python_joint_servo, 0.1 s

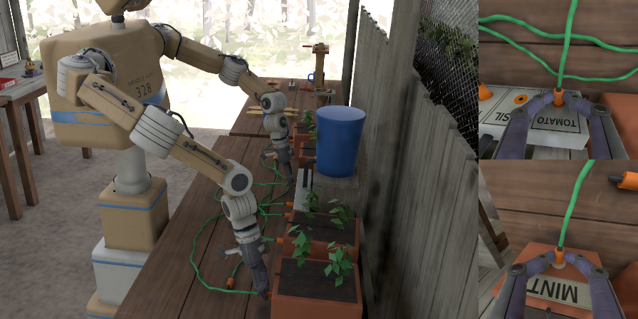R joints 78 34 -121 64 -42 -11 32, 499 -405 58, 30 -15 -94, -3 99 -16, 8, tips 0 -10 145, 0 14 146. L joints 68 15 -99 50 -48 -12 36, 521 207 47, 28 -8 -96, -5 99 -10, 8, tips 0 13 146, 0 -12 146. Torso joints 624. Base. Camera 589 -1269 809, -16 90 -41, 98 17 0
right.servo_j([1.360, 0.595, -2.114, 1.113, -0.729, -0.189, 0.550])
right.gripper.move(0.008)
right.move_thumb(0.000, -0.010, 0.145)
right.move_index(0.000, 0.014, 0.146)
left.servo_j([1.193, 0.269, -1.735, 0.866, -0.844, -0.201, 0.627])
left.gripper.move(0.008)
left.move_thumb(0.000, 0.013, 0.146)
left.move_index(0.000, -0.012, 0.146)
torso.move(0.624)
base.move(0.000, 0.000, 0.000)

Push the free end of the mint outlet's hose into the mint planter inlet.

right.servo_j([1.356, 0.570, -2.110, 1.062, -0.714, -0.172, 0.539])
right.gripper.move(0.000)
right.move_thumb(0.000, 0.021, 0.123)
right.move_index(0.000, -0.033, 0.111)
left.servo_j([1.195, 0.249, -1.738, 0.816, -0.830, -0.185, 0.609])
left.gripper.move(0.000)
left.move_thumb(0.000, -0.022, 0.123)
left.move_index(0.000, 0.034, 0.109)
